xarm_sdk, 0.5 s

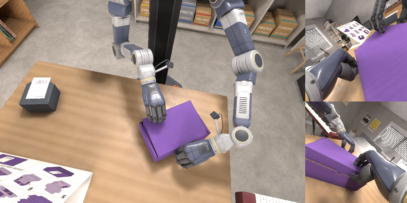R 495 -52 863, 41 12 -90, 87 25 43, 32, tips 16 24 124, 21 71 125, 4 72 125, -12 72 121, -27 69 109. L 637 21 806, 3 -48 -87, -29 83 -47, 0, tips 13 -43 119, 21 -46 124, 4 -48 124, -13 -51 122, -28 -53 109. Base. Camera 786 -120 1475, -50 6 -86, 3 100 5
right.set_servo_cartesian([495.4, -51.9, 862.8, 154.7, 0.2, 106.1])
right.set_gripper_position(284)
right.move_thumb(15.5, 24.2, 123.7)
right.move_index(20.8, 70.7, 125.2)
right.move_middle(4.2, 71.8, 124.8)
right.move_ring(-12.2, 72.5, 121.4)
right.move_little(-27.3, 69.3, 109.4)
left.set_servo_cartesian([637.0, 20.7, 805.5, -151.8, -7.0, -164.2])
left.set_gripper_position(0)
left.move_thumb(12.8, -43.3, 119.0)
left.move_index(21.4, -46.5, 124.3)
left.move_middle(3.8, -48.3, 124.3)
left.move_ring(-12.6, -51.0, 121.9)
left.move_little(-27.6, -53.1, 109.0)
base.move(0.0, 0.0, 0.0)

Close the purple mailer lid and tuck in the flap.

right.set_servo_cartesian([490.6, -53.3, 844.4, 169.6, 0.0, 106.0])
right.set_gripper_position(200)
right.move_thumb(15.5, 29.5, 122.9)
right.move_index(20.8, 66.4, 125.2)
right.move_middle(4.2, 65.8, 124.9)
right.move_ring(-12.2, 72.7, 121.8)
right.move_little(-27.3, 64.5, 109.4)
left.set_servo_cartesian([637.1, 20.7, 805.3, -151.8, -6.9, -164.2])
left.move_thumb(13.2, -34.8, 121.7)
left.move_index(22.4, -50.7, 126.1)
left.move_middle(3.9, -50.3, 125.6)
left.move_little(-27.4, -53.3, 109.0)
base.move(0.1, 0.0, 0.0)
